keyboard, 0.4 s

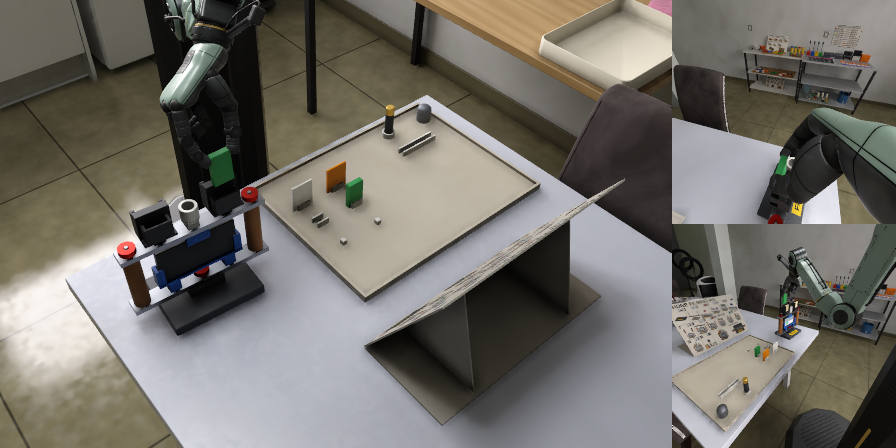R -184 703 854, 33 87 -38, -80 4 -60, 17, tips 20 31 148, 20 81 150, 8 54 76, -14 51 68. Base. Camera 1778, 0 71 70, 100 -1 0

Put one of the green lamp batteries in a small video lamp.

> f17 e1 x15
